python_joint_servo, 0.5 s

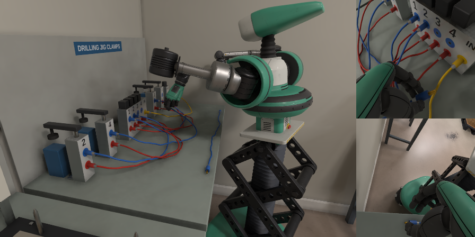R joints 126 61 -115 106 -66 107 40, 411 -303 1006, 25 -5 -97, -97 -7 -25, 25, tips 15 27 124, 23 66 125, 6 67 125, -10 40 66, -21 39 59. L joints 117 43 -110 116 -98 97 2, 476 169 971, 39 -20 -90, 21 -93 30, 8, tips 15 -34 124, 23 -58 126, 7 -57 125, -10 -43 56, -22 -42 51. Torso joints 245. Base. Camera -299 934 1310, 64 -69 -35, -73 -68 0
right.servo_j([2.194, 1.072, -2.008, 1.843, -1.146, 1.861, 0.697])
right.gripper.move(0.025)
right.move_thumb(0.015, 0.027, 0.124)
right.move_index(0.023, 0.066, 0.125)
right.move_middle(0.006, 0.067, 0.125)
right.move_ring(-0.010, 0.040, 0.066)
right.move_little(-0.021, 0.039, 0.059)
left.servo_j([2.040, 0.745, -1.915, 2.019, -1.703, 1.693, 0.035])
left.gripper.move(0.008)
left.move_thumb(0.015, -0.034, 0.124)
left.move_index(0.023, -0.058, 0.126)
left.move_middle(0.007, -0.057, 0.125)
left.move_ring(-0.010, -0.043, 0.056)
left.move_little(-0.022, -0.042, 0.051)
torso.move(0.245)
base.move(0.000, 0.000, 0.000)

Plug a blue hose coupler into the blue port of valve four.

right.servo_j([2.195, 1.072, -2.008, 1.842, -1.146, 1.862, 0.696])
right.move_index(0.023, 0.067, 0.125)
right.move_little(-0.022, 0.039, 0.059)
left.servo_j([2.019, 0.900, -1.939, 1.950, -1.709, 1.653, 0.097])
left.gripper.move(0.000)
left.move_thumb(0.019, -0.063, 0.112)
left.move_index(0.020, -0.041, 0.119)
left.move_middle(0.006, -0.044, 0.119)
left.move_ring(-0.010, -0.043, 0.055)
